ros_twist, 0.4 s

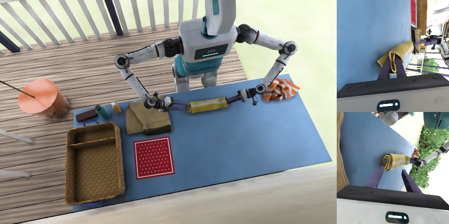R 354 -218 96, 5 85 -52, -3 52 85, 67. L 371 91 32, -4 -86 -50, -3 -50 87, 17. Base. Camera 850 -400 1296, -37 6 -93, 22 98 -3

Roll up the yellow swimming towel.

right_twist: {linear: {x: 0.001, y: 0.013, z: 0.038}, angular: {x: -0.05, y: -0.15, z: 0.09}}
right_gripper: {position: 0.115}
left_twist: {linear: {x: 0.000, y: 0.000, z: 0.000}, angular: {x: 0.00, y: 0.00, z: 0.00}}
left_gripper: {position: 0.014}
cmd_vel: {linear: {x: 0.000, y: 0.000}, angular: {z: 0.000}}
